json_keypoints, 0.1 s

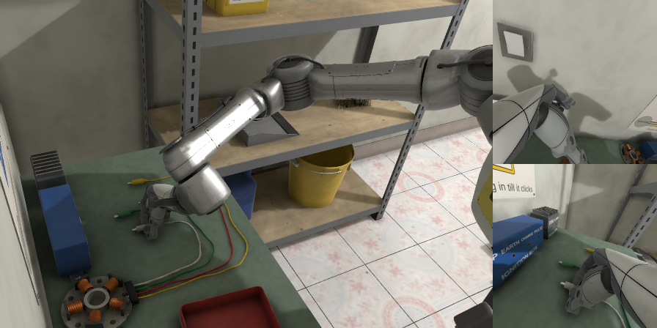R 709 -298 2, 35 7 -93, 21 -98 0, 0, tips 18 41 121, 19 61 122, 7 47 72, -11 44 64. L 607 260 341, 36 -65 -67, -86 -50 3, 104, tips 9 10 133, 25 -112 135, 6 -113 135, -11 -113 131. Camera 697 415 768, -20 -75 -63, -98 18 10
{"right": {"points": [667.2, -306.2, 114.5, 707.2, -287.8, 2.4, 711.3, -307.4, 2.5], "thumb": [18.1, 40.7, 121.2], "index": [19.4, 61.1, 122.1], "middle": [6.9, 47.0, 71.8], "ring": [-10.7, 44.1, 63.7]}, "left": {"points": [564.0, 338.6, 420.8, 553.4, 229.0, 342.7, 660.2, 291.1, 338.9], "thumb": [8.8, 9.9, 133.1], "index": [24.9, -112.5, 134.8], "middle": [6.5, -112.5, 135.3], "ring": [-11.4, -113.3, 131.3]}}

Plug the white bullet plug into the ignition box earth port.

{"right": {"points": [672.0, -305.5, 127.8, 711.7, -286.7, 15.7, 716.0, -306.7, 15.7], "thumb": [20.9, 66.7, 107.9], "index": [24.5, 37.4, 107.2], "middle": [6.9, 47.0, 68.8], "ring": [-10.7, 44.6, 61.8]}, "left": {"points": [564.2, 338.4, 420.8, 553.6, 228.8, 342.6, 660.5, 291.0, 338.8]}}
